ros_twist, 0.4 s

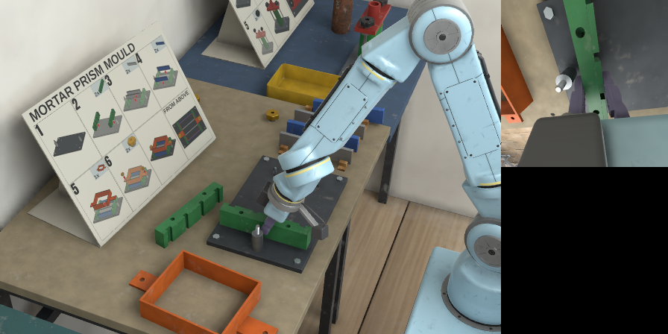R 486 84 850, 36 0 -93, 0 -100 0, 24. Camera 102 1130 1893, 29 -72 -63, -92 -39 2

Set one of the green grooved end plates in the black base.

twist: {linear: {x: 0.000, y: 0.000, z: -0.024}, angular: {x: 0.00, y: 0.00, z: 0.00}}
gripper: {position: 0.013}
